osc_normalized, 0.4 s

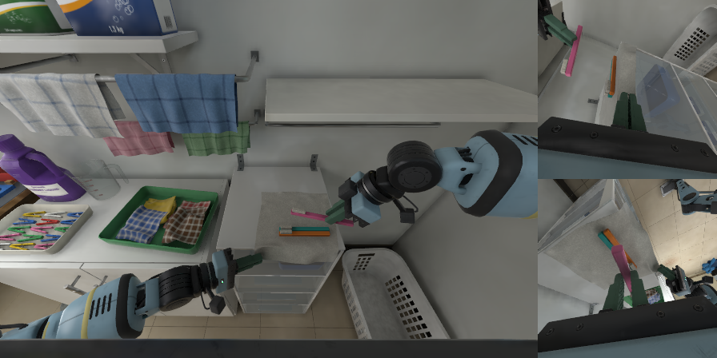R 423 -160 1015, 13 42 -90, -96 30 0, 13. L 371 33 882, 42 -88 -23, -22 15 -96, 2. Base. Head 0 43. Camera 152 0 1398, 73 0 -68, 0 -100 0

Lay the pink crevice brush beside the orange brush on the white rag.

[0.044, 0.101, -0.231, -0.016, 0.000, 0.290, 1.00, 0.000, 0.000, 0.000, 0.000, 0.000, 0.000, 1.00, 0.000, 0.000, 0.000, 0.000, 0.000]
